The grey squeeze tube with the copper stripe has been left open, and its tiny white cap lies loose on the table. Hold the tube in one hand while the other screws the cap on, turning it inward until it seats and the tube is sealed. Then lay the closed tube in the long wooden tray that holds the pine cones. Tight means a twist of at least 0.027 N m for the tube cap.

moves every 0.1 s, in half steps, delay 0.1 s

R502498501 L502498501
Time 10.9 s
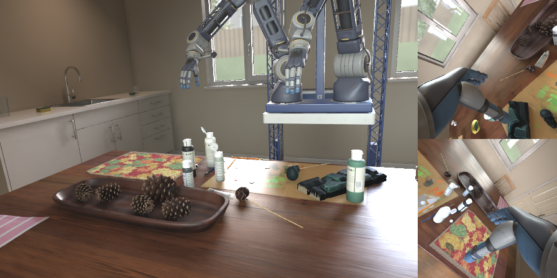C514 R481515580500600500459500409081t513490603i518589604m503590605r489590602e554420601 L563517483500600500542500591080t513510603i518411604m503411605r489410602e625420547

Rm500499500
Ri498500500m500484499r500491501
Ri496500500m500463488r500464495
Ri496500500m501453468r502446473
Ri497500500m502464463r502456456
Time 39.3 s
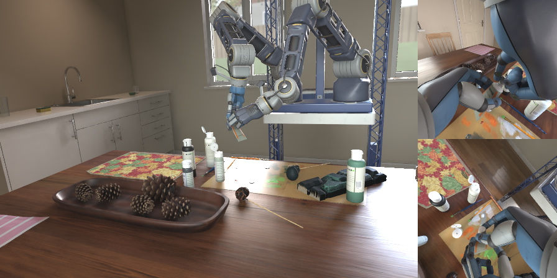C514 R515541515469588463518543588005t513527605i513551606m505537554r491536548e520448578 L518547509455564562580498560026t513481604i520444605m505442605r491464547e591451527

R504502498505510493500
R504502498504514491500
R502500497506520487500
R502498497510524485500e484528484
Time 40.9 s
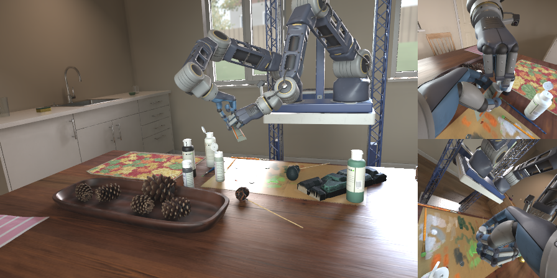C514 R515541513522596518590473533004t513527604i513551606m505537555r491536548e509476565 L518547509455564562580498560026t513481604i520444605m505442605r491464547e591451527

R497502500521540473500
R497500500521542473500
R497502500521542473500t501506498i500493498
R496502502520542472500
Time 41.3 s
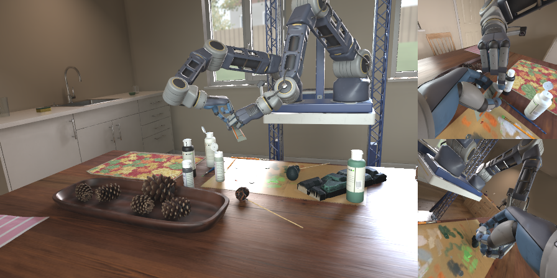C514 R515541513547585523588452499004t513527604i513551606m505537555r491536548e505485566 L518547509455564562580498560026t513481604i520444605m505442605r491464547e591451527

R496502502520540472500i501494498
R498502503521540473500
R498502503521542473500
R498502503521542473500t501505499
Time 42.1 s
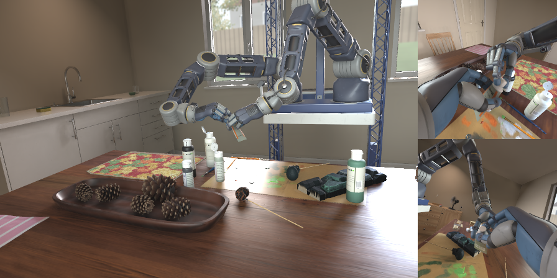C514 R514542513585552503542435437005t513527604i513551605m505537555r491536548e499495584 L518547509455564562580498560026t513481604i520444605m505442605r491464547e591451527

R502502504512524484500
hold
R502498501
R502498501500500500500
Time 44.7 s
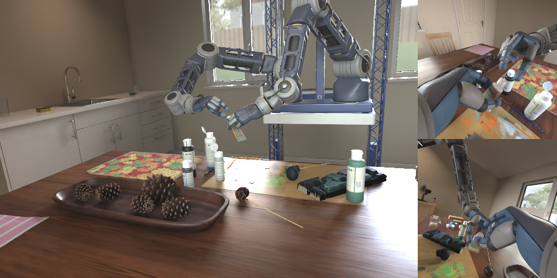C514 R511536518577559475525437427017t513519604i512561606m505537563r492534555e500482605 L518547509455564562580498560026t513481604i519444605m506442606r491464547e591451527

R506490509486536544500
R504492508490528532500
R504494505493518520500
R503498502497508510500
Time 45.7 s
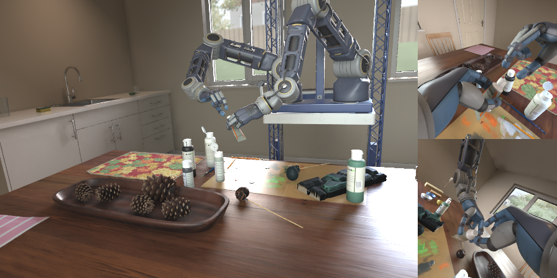C514 R511535519542576450526438426018t513519604i512561606m505537563r492534555e507473623 L518547509455564562580498560026t513481604i519444605m506442606r491464547e591451527

Rt500478500i504521500m498520535
Rt500476498i503522498m498546538
Rt500482497i505516497m501546524
Rt500490498i504508498m502533507
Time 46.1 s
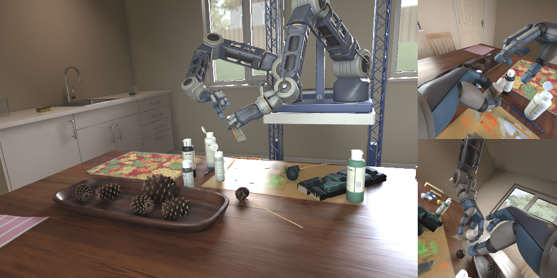C514 R511535519542576450526438426055t512500605i516581606m504554598r492534555e507473623 L518547509455564562580498560026t513481604i519444605m506442606r491464547e591451527

Rm502516500
hold
Rt500501500i501499500m500499500
Rt500517501i500485501m500488500
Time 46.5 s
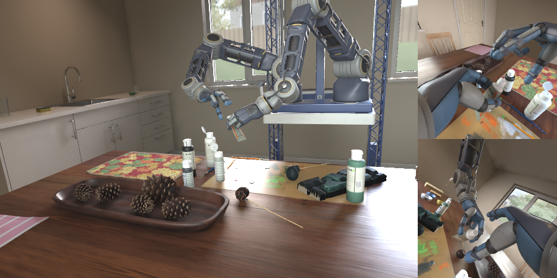C514 R511535519542576450526438426081t512490603i520589604m505589605r492534555e507473623 L518547509455564562580498560026t513481604i519444605m506442606r491464547e591451527

Ri500485501
Rt500514500i500487500m500488500
Rt500513500i500488500m500488500
Rt500514500i500488500m500488500
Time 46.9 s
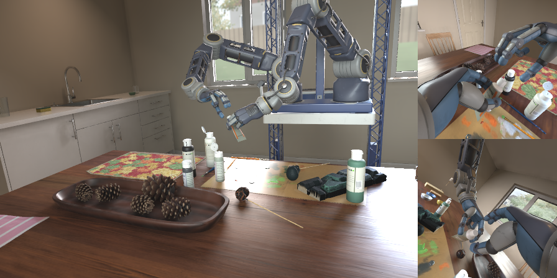C514 R511535519542576450526438426055t512507604i520573605m505575605r492534555e507473623 L518547509455564562580498560026t513481604i519444605m506442606r491464547e591451527

Rt500508500i500488500m500488500
Rt500504500i500495500m500495500
Rt500502500i500496500m500495500
Rt500503500m500496500
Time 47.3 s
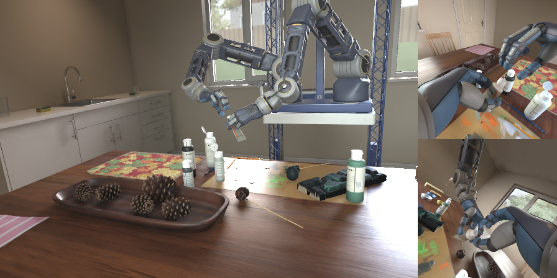C514 R511535519542576450526438426033t512516604i520561605m505563605r492534555e507473623 L518547509455564562580498560026t513481604i519444605m506442606r491464547e591451527

Rt501500500i500499500m500499500
Rt501505499i500497499m500497499r500500499
Rt501500500i500499500m500499500r501500500
Rt500505499i500497499m500497499r500500499
Rt500509498i500496499m500495499r500500498
Rt499499500i500501500m500501500r500500501
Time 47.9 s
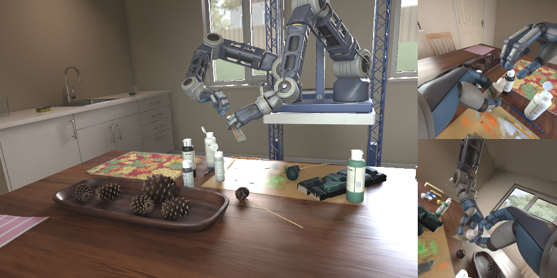C514 R511535519542576450526438426024t513521604i520557605m505558604r492534555e507473623 L518547509455564562580498560026t513481604i519444605m506442606r491464547e591451527

Ri500503501m500502501r500500501
hold
Rt500498501
hold
Lt501485496i500506498m499507497
hold
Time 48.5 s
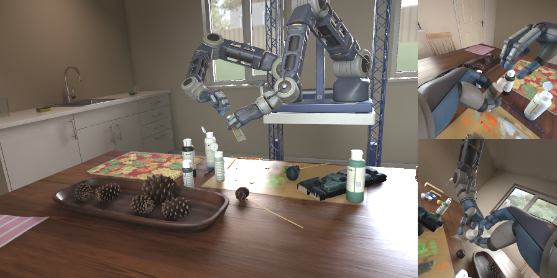C514 R511535519542576450526438426027t512520604i520559605m505559605r492534555e507473623 L518547509455564562580498560026t513481604i519444605m506442606r491464547e591451527

hold
R502500501
R506502499
R508508496
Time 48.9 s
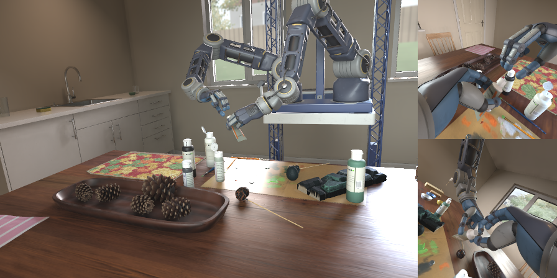C514 R511535519542576450526438426027t512520604i520559605m505559605r492534555e506473623 L518547509455564562580498560026t513481604i520444605m505442605r491464547e591451527

R511512491
R513516489
R513518489
R510514490
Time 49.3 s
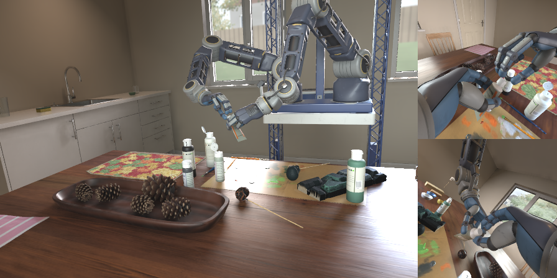C514 R513539517542576450526438426027t512520604i520559605m505559605r492534555e505475622 L518547509455564562580498560026t513481604i520444605m505442605r491464547e591451527

R507508493
R504504498
hold
hold
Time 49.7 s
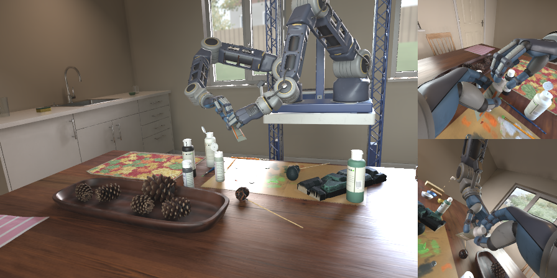C514 R514541515542576450526438426027t512520604i520559605m505559605r492534555e504478621 L518547509455564562580498560026t513481604i520444605m505442605r491464547e591451527

Rt500502500i500499500m500499500
R504498501500502503500t500505500i500495500m500495500
R506496499504500505500t500505500
R504496498t500505500i500495500m500495500
R503498500502500501500t500504500i500495500m500495500
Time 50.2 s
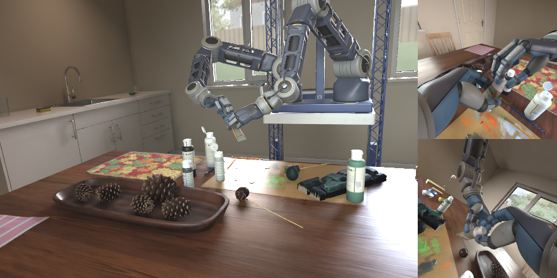C514 R514541515541578452527439425018t513524605i520555605m505555605r492534555e504477621 L518547509455564562580498560026t513481604i520444605m505442605r491464547e591451527

Rt500504500i500495500m500495500
Rt500504500i500495500m500495500
Rt500501500i500495500m500499500
Rt500503499i500499499m500499499
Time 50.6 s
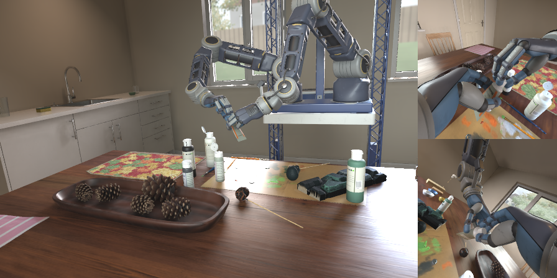C514 R514541515540578452527440425011t513527605i520550606m505551606r492534555e505476621 L518547509455564562580498560026t513481604i520444605m505442605r491464547e591451527

Rt501507497i499498498m500497498r500500499
Rt501509497m500496498r500500497
R502498501500502500500t501506498i499497499m500497499
R502498501503508495500t500505499
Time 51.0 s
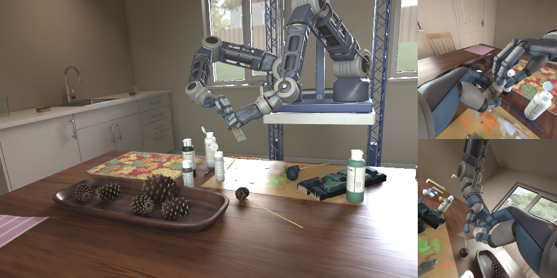C514 R514541515540578452527440425010t513528604i520550605m505551605r492534554e504476621 L518547509455564562580498560026t513481604i520444605m505442605r491464547e591451527

R502496501507514490500r500500498
R503496502512522486500r500500498
R502498501517532480500
R502498501522544472500
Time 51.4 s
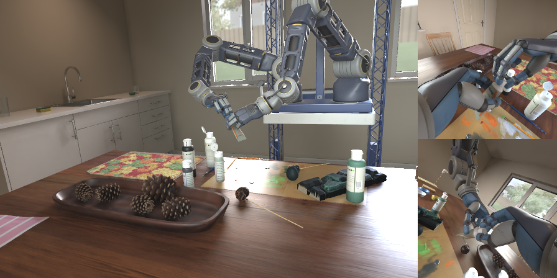C514 R514541515540578452511444418010t512528604i520550605m505551605r492534551e505475623 L518547509455564562580498560026t513481604i520444605m505442605r491464547e591451527

R502498501528554468500r500501499
R502498501530560465500
R502498501531560463500
R503498502531558463500
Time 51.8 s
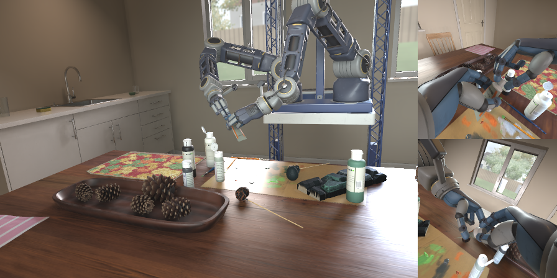C514 R514541515540578451464465414010t512528604i520550605m505550605r492535550e508477631 L518547509455564562580498560026t513481604i520443605m505442605r491464547e591451527

R503498502530558465500t501506498r500501499
R500498503530560465500t501507498m500496498
R499500502533560464500t501508498i500496499r500501498
R500500503533560464500m500495498e484484457
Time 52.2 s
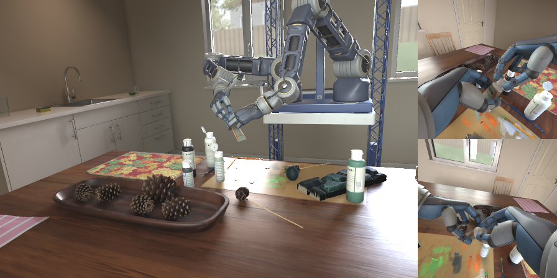C514 R515541515541577451429494430010t512528604i520550605m505551605r492536549e506492636 L518547509455564562580498560026t513481604i520444605m505442605r491464547e591451527

R502498501530560465500
R502498501530558465500r500500499
R502498501531558463500e490454439
R502498501531560463500
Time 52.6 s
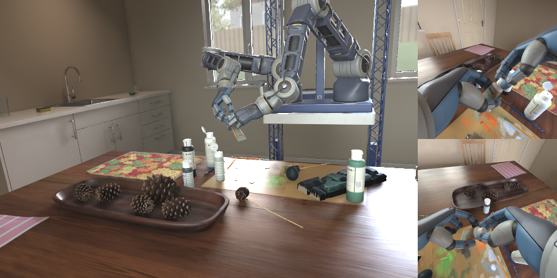C514 R514541515541578452409533476009t512528604i520549605m506550605r492536548e503486626 L518547509455564562580498560026t513481604i520444605m505442605r491464547e591451527

R502498501531560463500e495464435
R502498501531558463500
R502498501531558463500e496480443
R502498501531558466500
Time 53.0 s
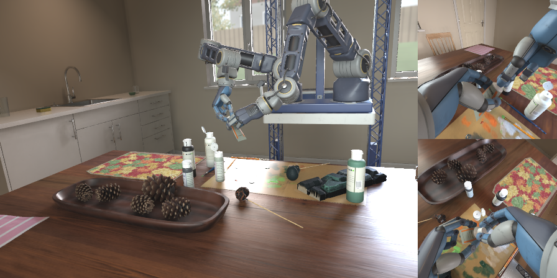C514 R514541515541577452419555520009t513528604i520549605m506550605r492536547e502478613 L518547509455564562580498560026t513481604i520444605m505442605r491464547e591451526

R502498501530558465500
R500498503531558463500e497502456
R500498503531558463500
R502498501531558463500
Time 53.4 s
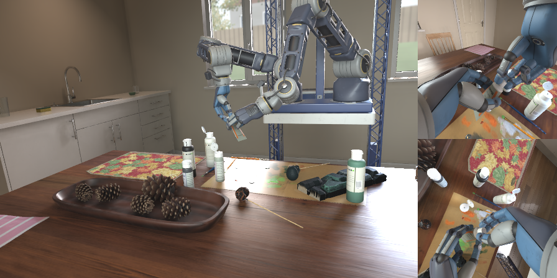C514 R514541515540578452454563563009t513528604i520549605m506550605r492536547e502476602 L518547509455564562580498560026t513481604i520444605m505442605r491464547e591451527

R502498501530558465500
R503498502530558465500e494520474
R503498502531558463500
R502498501531558463500t502508498
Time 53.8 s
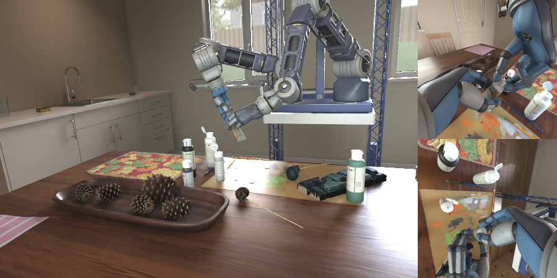C514 R514541515540578452510548587009t513528604i520549605m506550605r492536547e501479595 L518547509455564562580498560026t513481604i520444605m505442605r491464547e591451527

R502500501530560465500
R502498501528560464500
R502498501528556464500
R500498503525548469500
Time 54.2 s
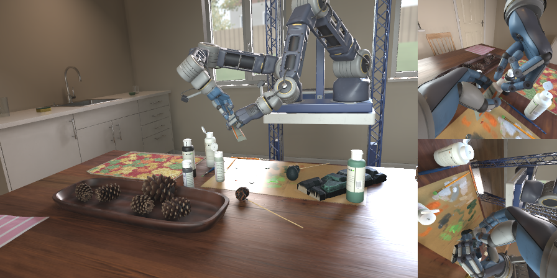C514 R514541515540577451558519579009t514528605i520549605m506550605r492536547e500483593 L518547509455564562580498560026t513481604i520444605m505442605r491464547e591451527

R502498501520540475500e492536514
R503498502518534478500e489556519
R503498502517534480500e490564525
R502498501517534480500e494558525
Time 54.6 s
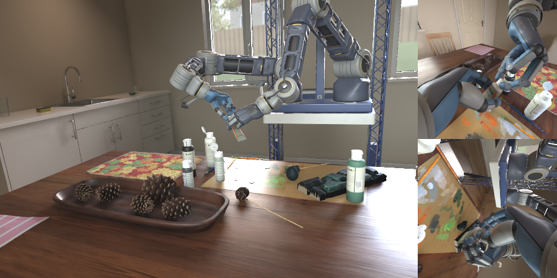C514 R514541515541577452580495559009t514528605i520549605m506550605r492536547e498491596 L518547509455564562580498560026t513481604i520444605m505442605r491464547e591451527

R502500501518534478500e495560521
R502498501518534478500e499564529
R503498502518534478500e502562531
R503500502518534478500e503562527
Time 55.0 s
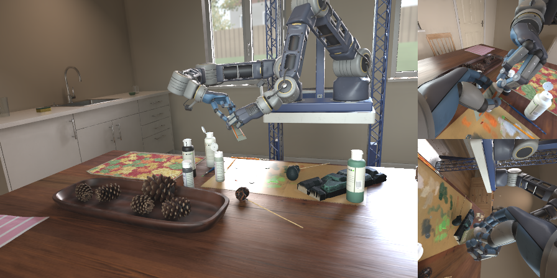C514 R514541515540578452590474534009t514528605i520549605m506550605r492536547e497504602 L518548509455564562580498560026t513481604i520444605m505442605r491464547e591450526

R502496501518534478500e507546532
R502498501518534478500e507534532
R503498502518534478500e509536533
R503500502518534478500
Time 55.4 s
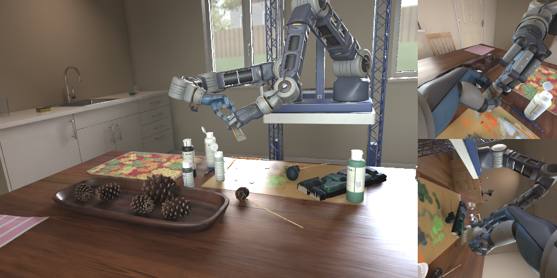C514 R514541515541578452591459510009t513528605i520549605m506550605r492536547e498514608 L518547509455564562580498560026t513481604i520444605m505442605r491464547e591451526

R502496501517534480500e509520536
R502496501517534480500
R502498501518536478500
R502498501518536478500
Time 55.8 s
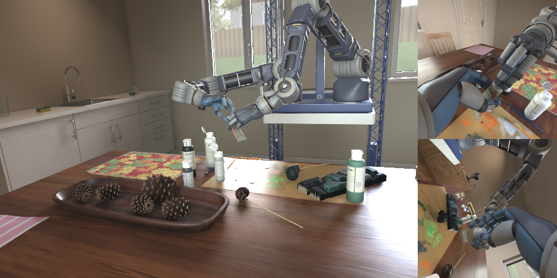C514 R514541515540578452580444477009t512528604i520549605m506550605r492536547e500519616 L518547509455564562580498560026t513481604i520444605m505442605r491464547e591451526

R502498501517532480500e510508534
R502498501509520487500
hold
Rt505509497
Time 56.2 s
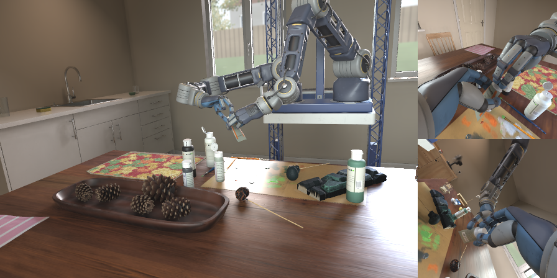C514 R514541515540578452567439458010t511528604i520549605m506551606r492536547e502520623 L518547509455564562580498560025t513481604i520443605m505442605r491464547e591451526

hold
Rt504507498i499499500m499495498
hold
Rt502507498i499498499
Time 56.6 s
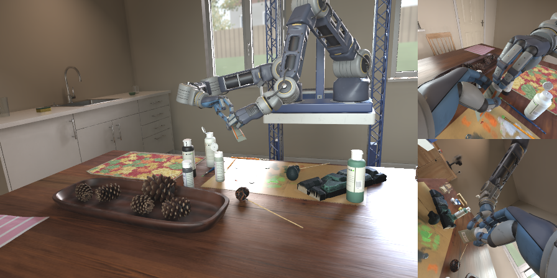C514 R514541515540577451567439458009t514529604i520548605m506551606r492536547e502521623 L518547509455564562580498560025t513481604i520443605m505442605r491464547e591451526

R503498502502506497500t501508498m500494498
R503498502507514493500
R502498501512522486500e507500522
R502498501514528483500t501505499i499500500m499495498e512514528
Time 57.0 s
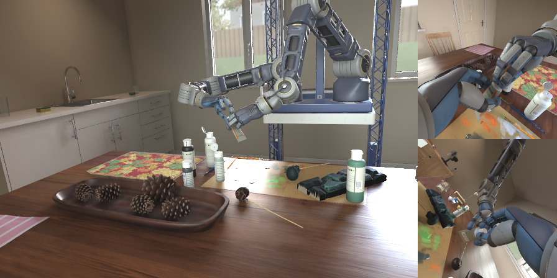C514 R515541515540578451563438453009t513529604i520548605m506551606r492536547e502520624 L518547509455564562580498560025t514481604i520443605m505442605r491464547e591451526

R502498501516532482500r500500501
R502496501516532482500t502506498m499494497e510490531
R502498501517532483500m500495498e509490529
R504498501514530483500i501499500
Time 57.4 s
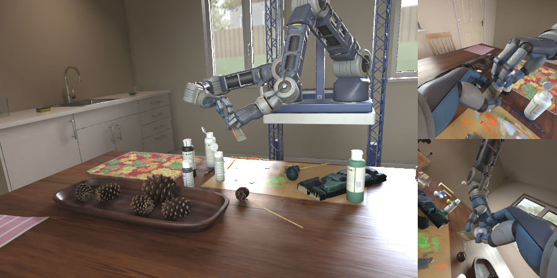C514 R514541515539578451539438432009t512528604i519549605m505551605r492536548e504520631 L518547509455564562580498560025t513481604i520443605m505442605r491464547e591451526

R503496502508520489500e506490516
Ri500499500
R502498501t504507498m499494497
Rt504508498i499498499
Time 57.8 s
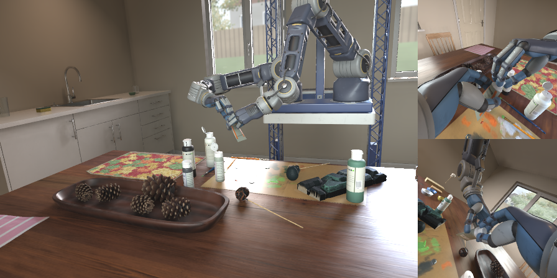C514 R515541515539578451526440425009t512528604i520549605m505551606r492536548e506519635 L518547509455564562580498560026t513481604i520443605m505441605r491464547e591451526

Rr500500499
hold
Rt503506498m500496498
Rt501502500i500499500m500499500
Rt500499500i500501500m500501500r500500501
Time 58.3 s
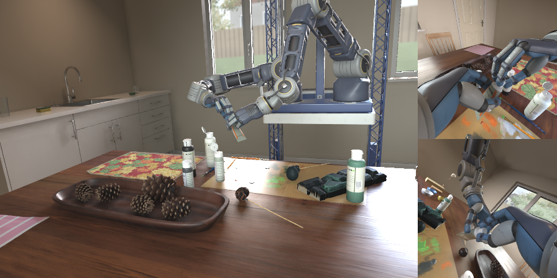C514 R515541515539578451526440425009t512528604i520549605m505551605r492536547e506519635 L518547509455564562580498560025t513481604i520443605m505441605r491464547e591451526

Rt500497500i500504500m500503500
Rt501495500i500506500m500505500 Lt499486497i499508498m500508498
Rt501484500i501518500m500515500r500499503
Rt501486500i500515500m500513500r500499504
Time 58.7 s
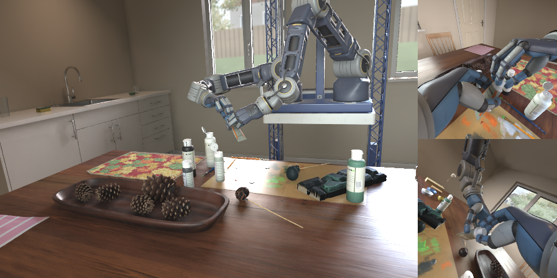C514 R515541515539578451526440425018t512524604i520553605m505555605r492536548e506519635 L518547509455564562580498560026t512481604i520444605m505441605r491464547e591451526

Rt501490500r500499505
Rm501503500r500499504
Rt500499500r500499503 Lt502485497i499506499
hold
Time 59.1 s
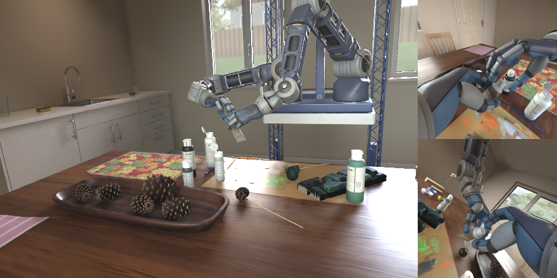C514 R515541515539578451526440425042t513512605i520567605m505567605r492534553e506519635 L518547509455564562580498560026t511481604i520444605m505442606r491464547e591451526

Rr500500501
hold
R499492504
R496486509
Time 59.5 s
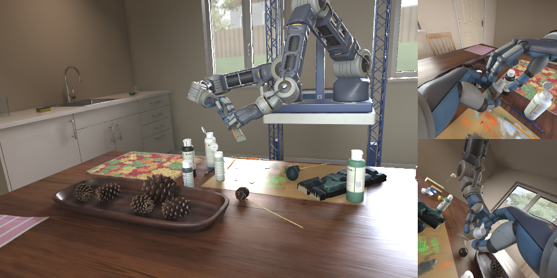C514 R515541515539578451526440425043t512512604i520567605m506567606r492534555e506519635 L518547509455564562580498560026t512481604i520444605m505441606r491464547e591451526

R490474517
R483466527e507498515
R477464543e514510525 L503502500
R472468556e518508533 L503508495t503485497i499507498
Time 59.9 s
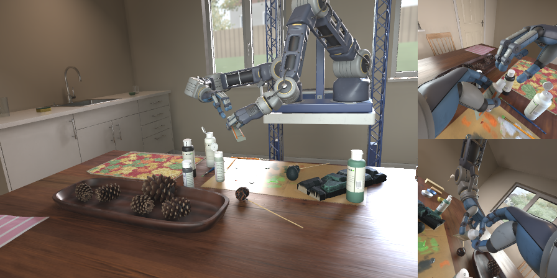C514 R511535519539578451526440425043t512512604i520567605m506567606r492534555e507517637 L518547509455564562580498560026t512481604i520444605m505441606r491464547e591451526

R471472565e523502541 L502514484494500498500
R471476568e522498538 L492520473490500497500
R477482553 L479524461481500496500
R486488534 L468528448475502494500
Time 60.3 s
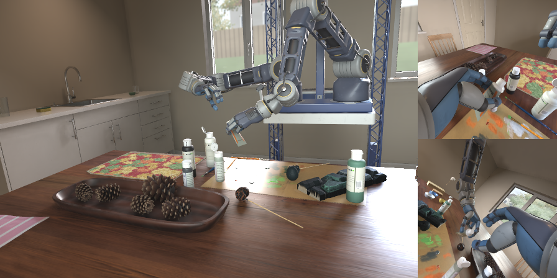C514 R505530533539578451526440425043t512512604i520567605m506567606r492534555e511518646 L517552505456568559580500560026t514481605i519444605m505442606r491464547e589454525

R496494517 L456528437469502492500e468540504
L447528433464500492500
R502498501 L443526432460500491500
L442526430460500491500
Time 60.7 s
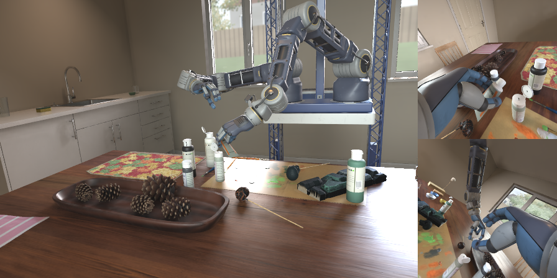C514 R503529536539578451526440425043t512512604i520567605m506567606r492534555e513518648 L507559490461583541581510558026t514481605i519444605m505442606r491464547e583462525

L442528430460500491500
L441528431460502491500
L441528431461502492500t500485496
L443530432463500491500e471594499
